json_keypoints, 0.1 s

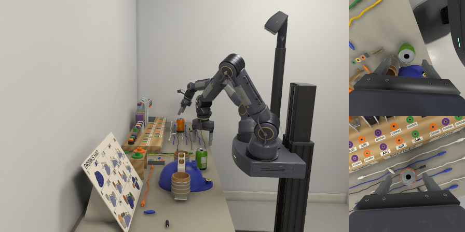R 491 -725 166, 39 -10 -91, -25 -97 0, 85. L 355 21 161, 1 0 -100, -86 50 0, 85. Base. Camera 439 1584 648, 4 -98 -22, -100 -5 2
{"right": {"points": [444.4, -713.6, 275.5, 504.3, -674.8, 165.8, 478.4, -776.1, 165.7]}, "left": {"points": [353.9, 20.4, 281.1, 309.2, 47.2, 160.9, 399.9, -5.6, 161.3]}, "base": [0.0, 0.0, 0.000]}

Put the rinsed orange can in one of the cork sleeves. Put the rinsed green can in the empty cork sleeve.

{"right": {"points": [444.5, -718.0, 275.2, 505.1, -680.1, 165.6, 478.3, -781.1, 165.6]}, "left": {"points": [354.0, 20.4, 281.1, 309.3, 47.2, 160.9, 399.9, -5.6, 161.2]}, "base": [0.0, 0.1, 0.000]}
